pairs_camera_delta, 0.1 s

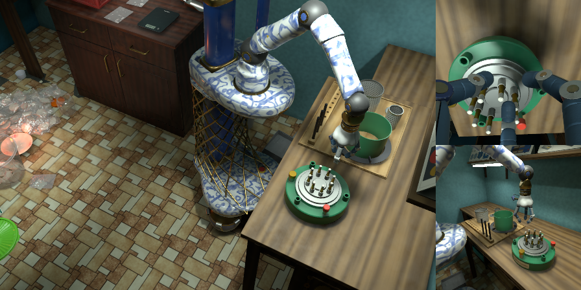R 443 36 1473, 1 65 76, 49 66 -58, 38, tips 0 -28 146, 23 13 146, -23 13 146. Base. Camera 1340, 0 -65 -76

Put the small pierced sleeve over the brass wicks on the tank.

position x=+44 y=-34 z=+24 rotation rx=+0.3 ry=-0.2 rz=+0.0 grip=+31 thumb thumb_x=+0 thumb_y=-16 thumb_z=+0 index index_x=+16 index_y=+9 index_z=+0 middle middle_x=-15 middle_y=+9 middle_z=+0 | base forward=+0 left=+0 turn_left=+0.0
